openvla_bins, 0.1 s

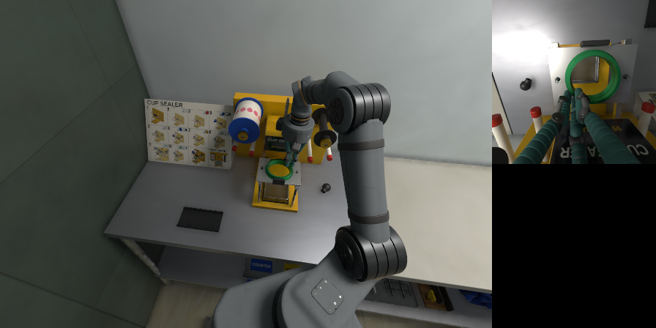R 170 -6 851, -1 68 73, -85 38 -37, 9. Base. Head -15 47. Camera 802, 0 -68 -73

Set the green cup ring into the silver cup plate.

128 128 128 128 128 128 48 128 128 128 128 128
